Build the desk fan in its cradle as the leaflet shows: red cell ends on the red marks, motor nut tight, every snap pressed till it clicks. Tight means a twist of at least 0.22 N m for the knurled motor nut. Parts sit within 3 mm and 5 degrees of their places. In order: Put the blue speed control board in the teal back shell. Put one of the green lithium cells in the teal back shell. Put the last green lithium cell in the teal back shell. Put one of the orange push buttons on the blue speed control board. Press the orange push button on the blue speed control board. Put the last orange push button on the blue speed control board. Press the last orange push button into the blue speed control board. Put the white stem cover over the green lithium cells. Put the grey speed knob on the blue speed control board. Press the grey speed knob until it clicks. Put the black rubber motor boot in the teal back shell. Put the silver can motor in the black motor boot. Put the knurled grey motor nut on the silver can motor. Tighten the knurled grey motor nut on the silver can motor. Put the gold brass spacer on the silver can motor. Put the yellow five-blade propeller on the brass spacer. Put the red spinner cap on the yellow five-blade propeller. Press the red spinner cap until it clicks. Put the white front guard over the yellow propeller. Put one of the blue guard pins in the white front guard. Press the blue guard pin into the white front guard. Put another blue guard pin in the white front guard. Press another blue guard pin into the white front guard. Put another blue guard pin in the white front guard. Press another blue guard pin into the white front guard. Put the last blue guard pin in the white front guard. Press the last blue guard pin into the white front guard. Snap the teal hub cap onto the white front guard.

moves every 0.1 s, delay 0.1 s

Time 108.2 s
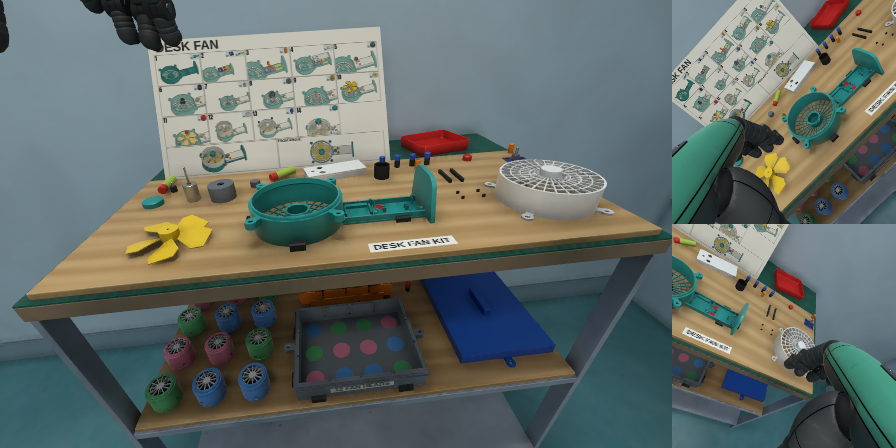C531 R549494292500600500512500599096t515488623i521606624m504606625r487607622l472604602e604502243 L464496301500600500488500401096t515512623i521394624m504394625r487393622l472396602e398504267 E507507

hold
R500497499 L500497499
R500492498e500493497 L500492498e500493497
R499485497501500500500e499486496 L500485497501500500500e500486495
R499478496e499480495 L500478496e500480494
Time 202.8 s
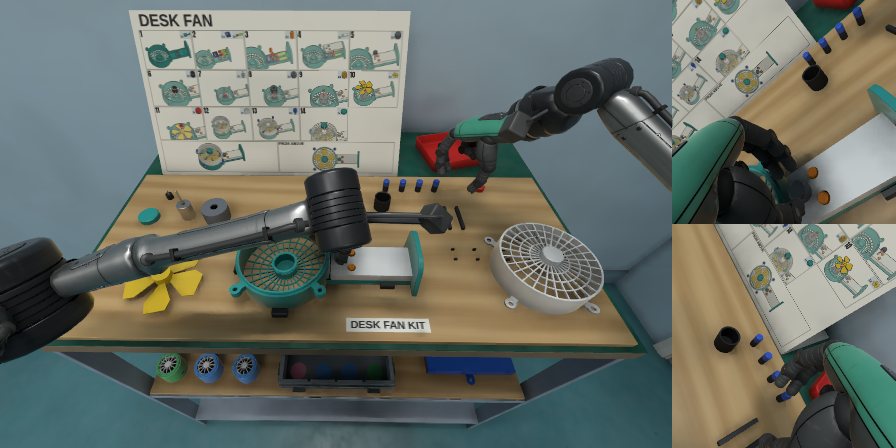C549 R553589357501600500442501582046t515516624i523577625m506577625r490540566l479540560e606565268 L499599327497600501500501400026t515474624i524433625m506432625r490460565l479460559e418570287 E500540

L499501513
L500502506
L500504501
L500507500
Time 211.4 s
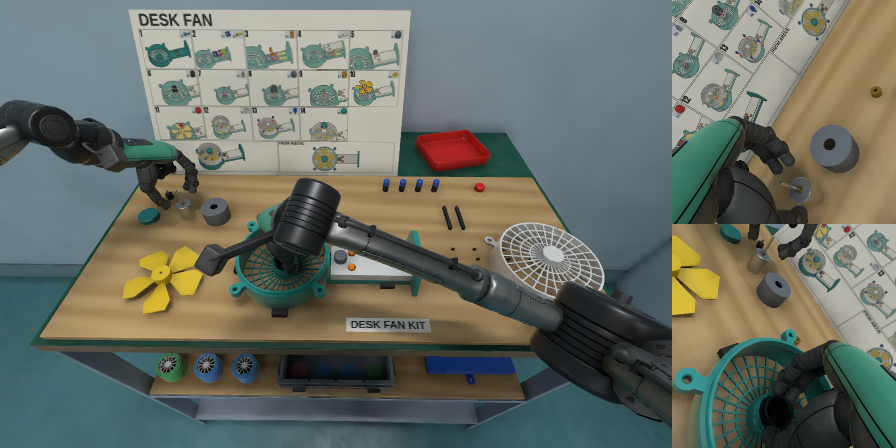C549 R476607325502600502451499587032t515522624i523569625m506569625r490543556l478541551e566582282 L421601357499600501449500414039t515480624i524427625m507426625r490460566l479460559e379553258 E500540

Rt500496500m500510501r500498506l500499504 L500512500t500494500i500504500m500505500
Rm500503500r500499504l501499503 L500507500t500494500i500504500m500505500
Rm500499500r500498506l501499506 Lt500495500i500504500m500506500
Rr500499505 Lt500496500i500504500m500505500
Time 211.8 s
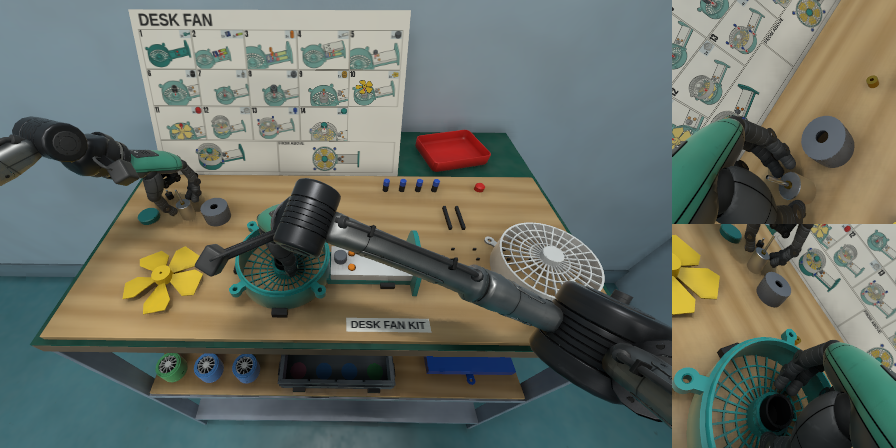C549 R476607325502600502451499587043t515518624i524575625m506577625r490541561l478540555e566582282 L421605357499600501449500414028t515474624i524431625m507432626r490460566l479460559e379554258 E500540

Rl501499504 Lt500496500i500504500m500506500
Rr500500502l500500502 Lt500496500i500504500m500506500
Lt500500499i500504500m500500499
L501500499t500500499i500505500
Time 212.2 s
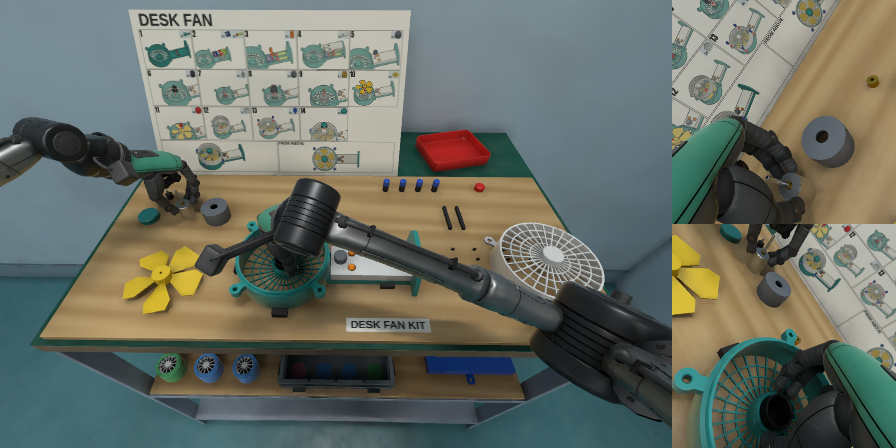C549 R476607325502600502451499587042t515518624i524575625m506575625r490540566l478539559e566582282 L421605357499600501449500414023t515473625i524436625m507435626r490460566l479460559e379554258 E500540

Lt500495499i499500500m500504499
R501495500 L500495500t501489498i499501499m500507499r500500498l500500498
R501487500 L500487500t501491498m500506499r500500497
R509478504t500505500i500496500m500495500 L504475497t500491498i500503499r500500497l501500497
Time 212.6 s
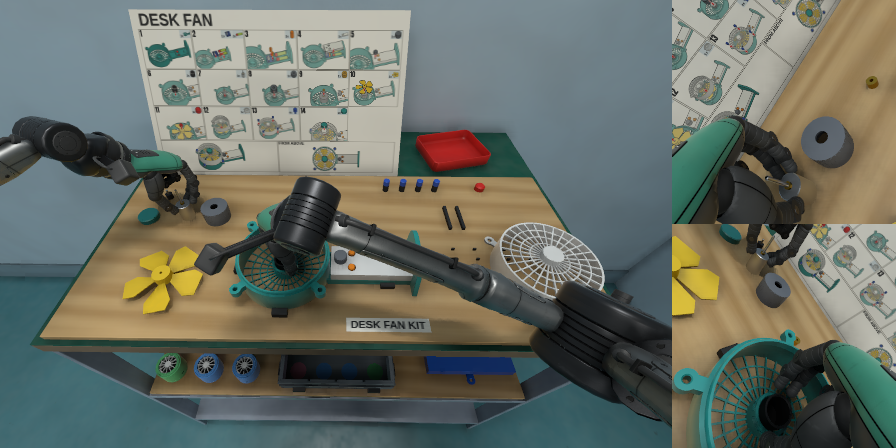C549 R476605325502600502451499587042t515518624i524575625m506575625r490540566l478539559e566581282 L421603357499600501449500414021t516471624i524435625m507436626r490460564l479460558e379553258 E500540

R522473511500501500500 L512465492m499506497r500500497
R536474518500502500500 L524463485t500490498i499504499m499507497r500500497l501499498
R545481523499502500500t500502500i500500501m500499500e531487498 L538471478t500489497i499504499r500500497l500500498
R549490525499502500500t501506499i500498500m500498499r500500498l501500499e535488494 L547482473t500487497i499505499r500500497l500500498
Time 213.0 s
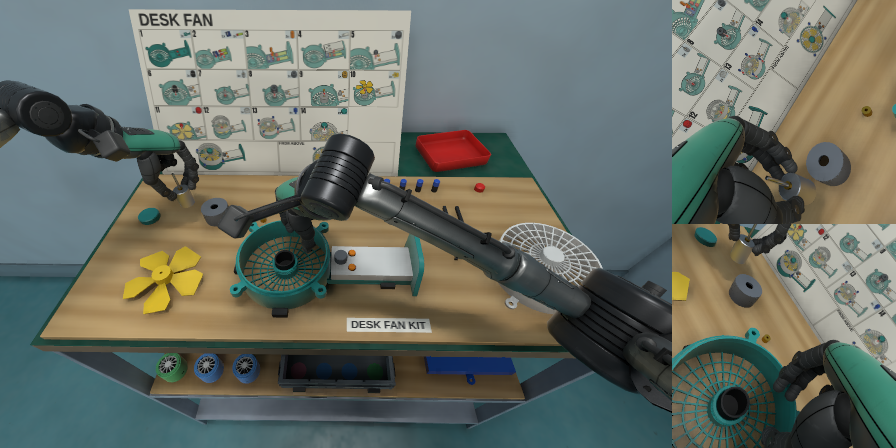C549 R488595331502600502453499588033t515523624i524572625m506571625r490540566l478539559e574577283 L430590352499600501449501414020t515471624i524436625m506436626r490460561l479460555e378550257 E500540

R551496526499503500500t501500500i500501500m501500500r500500501l501500500 L549489470m500507497l500500498
R552500526500503500500t500504500i500498500m500497500r500500499 L550494469t500488497r500499497l500499498
R552502526500503500500t499498501m500501501r500500501 L550496470m500508497l500499498
R551503526i500499500 L551498470
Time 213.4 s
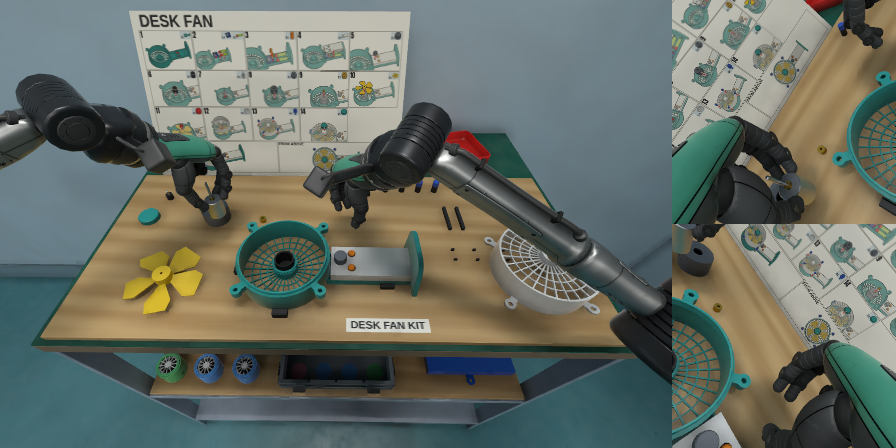C549 R512595343502600501457500590030t515525624i524570625m506569625r490540565l479539559e588574278 L453587339499600501449501414020t515471624i524436625m506436626r490459557l478459552e379552259 E500540

R551505526500502500500 L550500470
R551506526500503500500 L548505470r500499499l500499499e513510517
R551506526500503500500 L544511473
R551505526500503500500 L533515480
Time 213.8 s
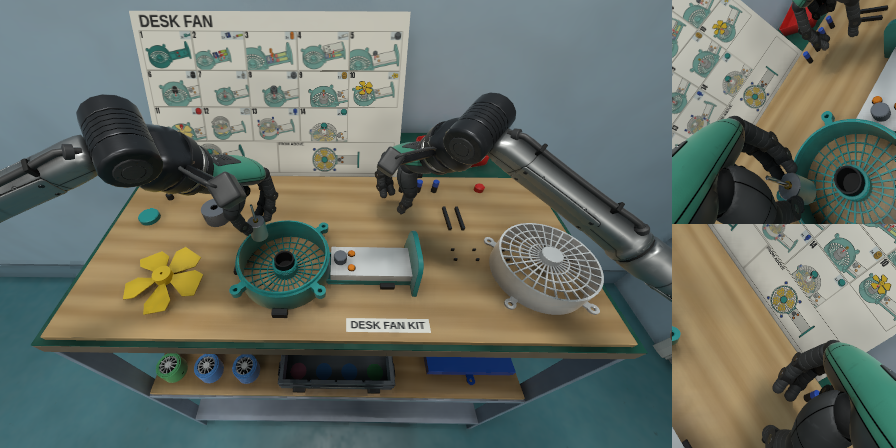C549 R530597353502600501459500591032t515524625i524570625m506570625r490540566l479539559e597571273 L470589329499600501449501414020t515471624i524436625m506436626r490458556l478458551e384556266 E500540

R551506526500503500500 L519517488499500499500r499499499
R551506527500503501500 L507514495
R550507526
R551506526500502500500
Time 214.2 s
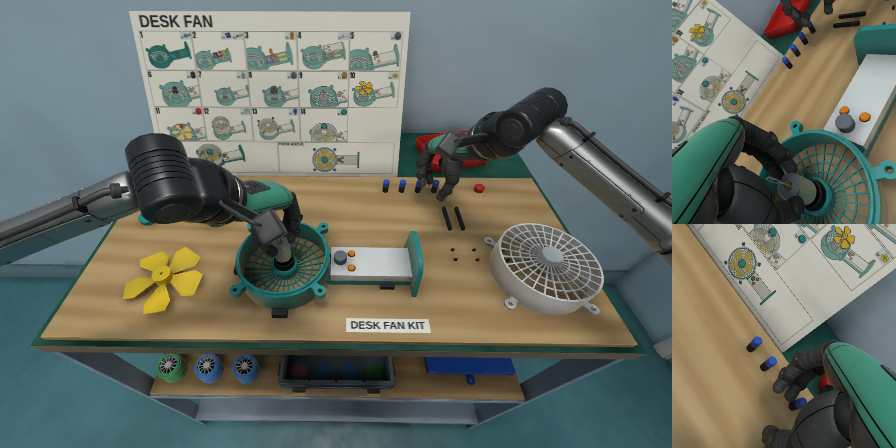C549 R551600364501600500462500593032t515524625i524570625m506571625r490540566l479539559e602568270 L475595326500600500449500414020t515471624i524436625m506436626r490458556l478458551e386560267 E500540

R551507526500503500500e505491502 L500500500
R549506525500503500500
R545507523500503500500
R537505519
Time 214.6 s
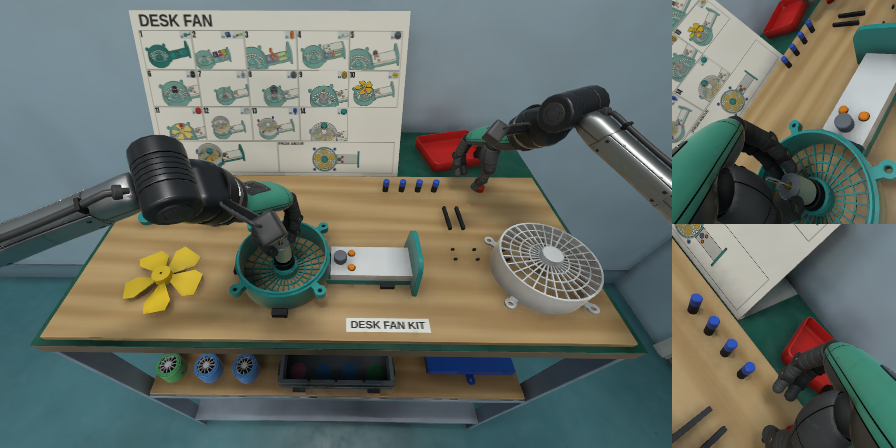C549 R570602374501600499466501594032t515524625i524570625m506571625r490540566l479539559e602565272 L475595326500600500449500414020t515471624i524436625m506436626r490458556l478458551e386560267 E500540

R527505514
R515503508
R506502503
hold
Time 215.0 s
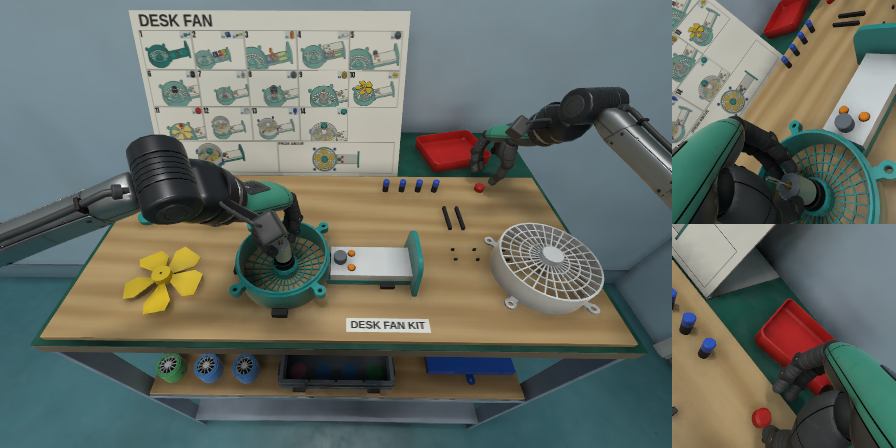C549 R578604378501600499467501594032t515524625i524570625m506571625r490540566l479539559e601564274 L475595326500600500449500414020t515471624i524436625m506436626r490458556l478458551e386560267 E500540

hold
R499499500500501500500
hold
hold
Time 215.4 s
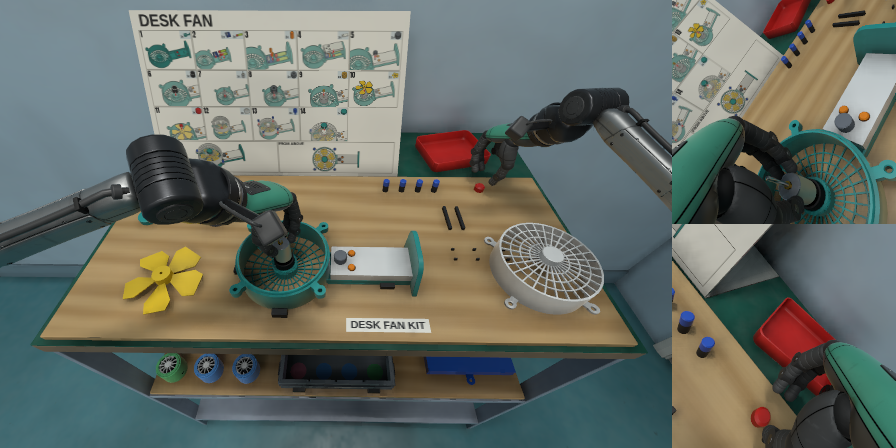C549 R578604378501600499467501595032t515524625i524570625m506571625r490540566l479539559e601565274 L475595326500600500449500414020t515471624i524436625m506436626r490458556l478458551e386560267 E500540

L500501500501500501500
L500504500
L500506500
L500507500
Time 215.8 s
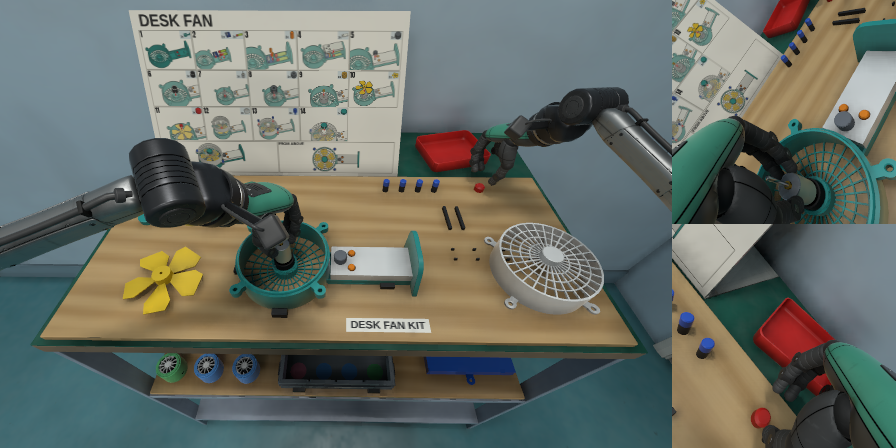C549 R578604378501600499467501595032t515524625i524570625m506571625r490540566l479539559e601565274 L475596326499600501449500414020t515471624i524436625m506436626r490458556l478458551e386560267 E500540

L500509500
L500511500
L500512500
L500512500
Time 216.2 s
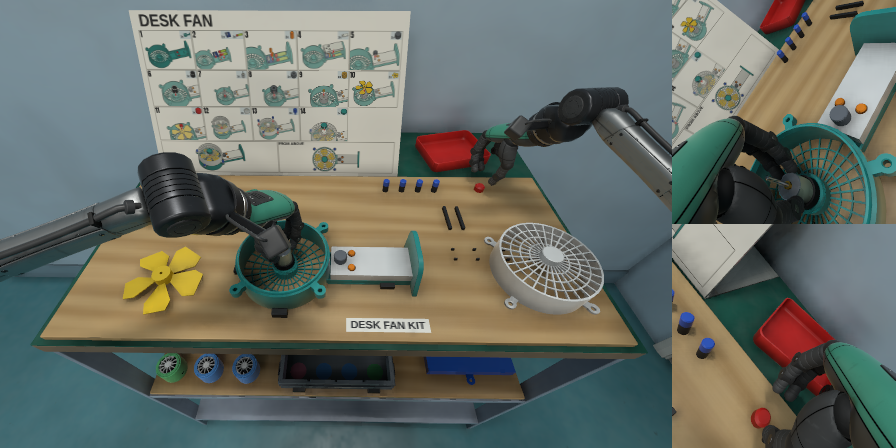C549 R578604378501600499467501595032t515524625i524570625m506571625r490540566l479539559e601565274 L475601326499600501449500414020t515471624i524436625m506436626r490458556l478458551e387562266 E500540

L500508500
L500504500t499489497i500504499r500499500
hold
hold
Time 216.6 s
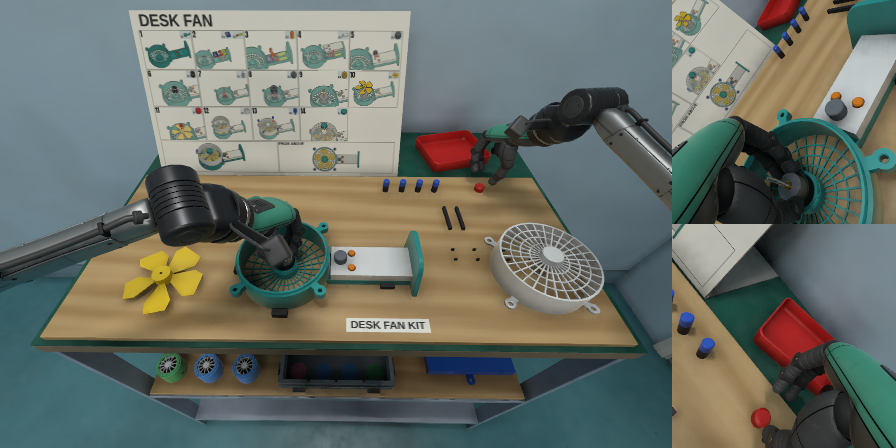C549 R578604378501600499467501595032t515524625i524570625m506571625r490540566l479539559e601565274 L475603326499600501449500414020t515471624i524436625m506436626r490457556l478458551e387562266 E500540

hold
Lt500494499i499502500m500505499
Lt501500500i499500500m500501500
Lt500501500i500499500m500499500
Lt500501500i500498500m500498500
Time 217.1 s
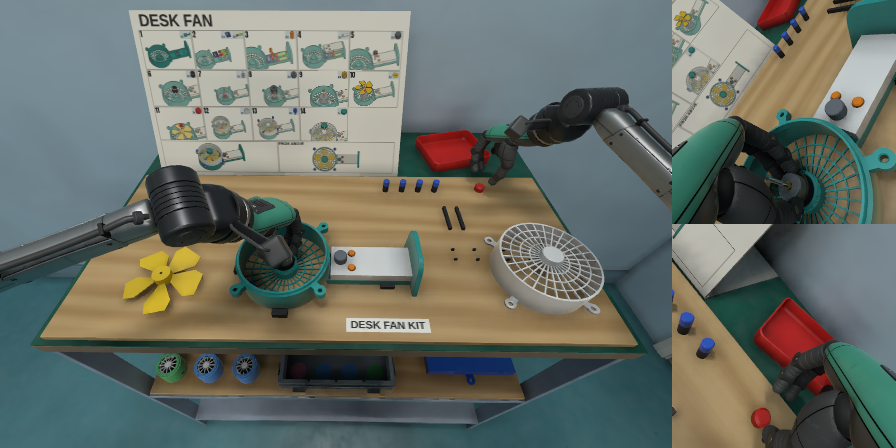C549 R578604378501600499467501595032t515524625i524570625m506571625r490540566l479539559e601565274 L475603326499600501449501414022t515473625i524435626m506436626r490457556l478458551e387562266 E500540

Lt500501500i501497500m500497500
Lt500502500i500497500m500497500
Lt500505500i500495500m500494500r500502503l501502502
Lr500501503l500501503
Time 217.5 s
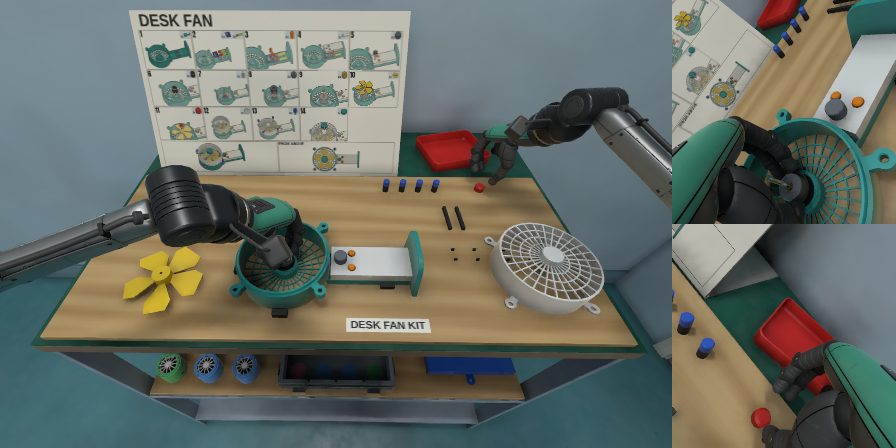C549 R578604378501600499467501595032t515524625i524570625m506571625r490540566l479539559e601565274 L475603326499600501449500414027t515475625i524432626m507432626r490457556l478458551e387562266 E500540

Lr500502506l501502505
Lr500500504l500501504
Lm500500499r500500503
Lr500500502l500500502
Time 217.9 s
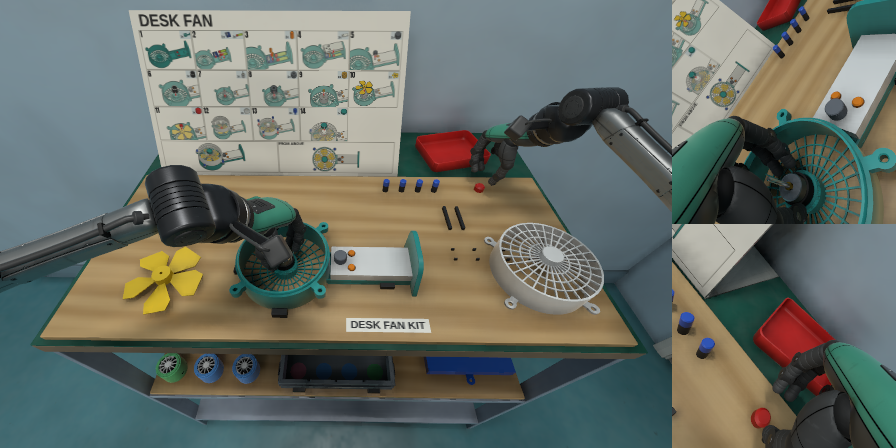C549 R578604378501600499467501595032t515524625i524570625m506571625r490540566l479539559e601565274 L475603326499600501449500414035t515478625i524429626m507428626r490459562l478460557e387562266 E500540

L500496500t500504500i500496500m500496500r500500502
L500488500t500509500i500490500m500490500r500500502l501500502
L497476503500498500500t500513500i500486500m500487500r500500502
L491466507500495500500
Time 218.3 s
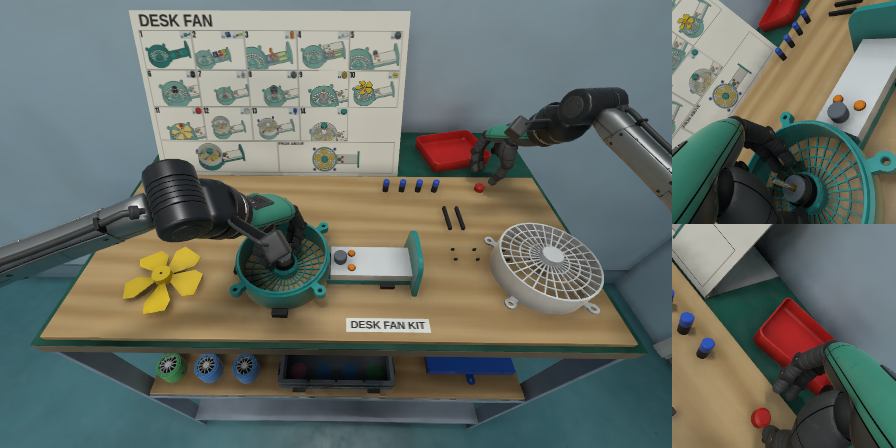C549 R578604378501600499467501595032t515524625i524570625m506571625r490540566l479539559e601565274 L474598326499600501450501413052t515486625i524419626m507419625r490459565l479461559e387561266 E500540

L480468516500490500500r500501501
L467480526500483500500r500501501e493486498
L459495534499479500500e493490496
R500500500 L456503536500477500500
